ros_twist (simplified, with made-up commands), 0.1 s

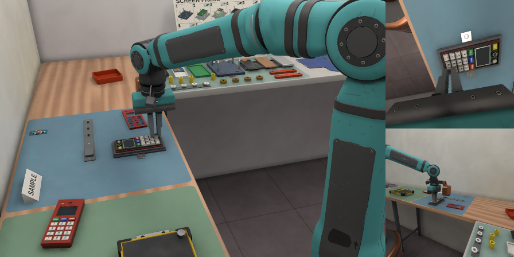R 536 -315 855, 0 0 -100, 90 43 0, 8. Camera 267 543 1372, 16 -86 -49, -98 -18 0

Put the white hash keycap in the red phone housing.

twist: {linear: {x: 0.000, y: 0.000, z: 0.000}, angular: {x: 0.00, y: 0.00, z: 0.00}}
gripper: {position: 0.023}
